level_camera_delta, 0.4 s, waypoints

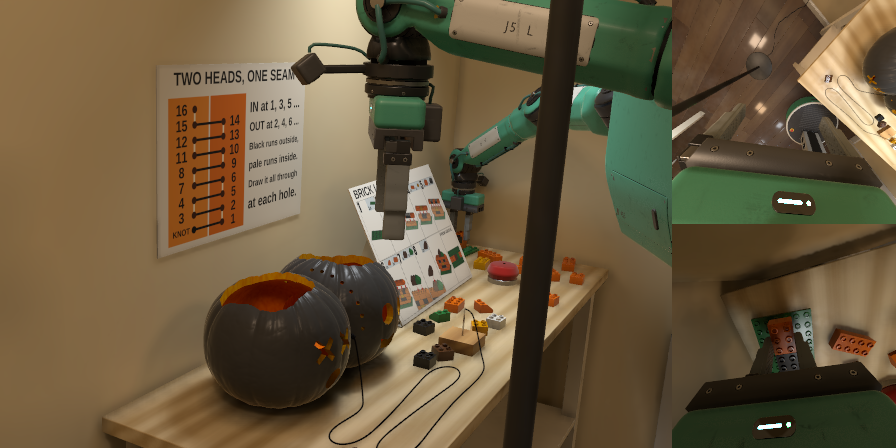R 373 541 2168, 0 100 0, 83 0 -56, 30. L 63 181 803, 0 100 0, -1 0 100, 110. Base. Camera 1345, 1 24 97, 100 -5 0

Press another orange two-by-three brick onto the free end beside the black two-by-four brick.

R500501500500500500519 L500500500500500500500 B500500500
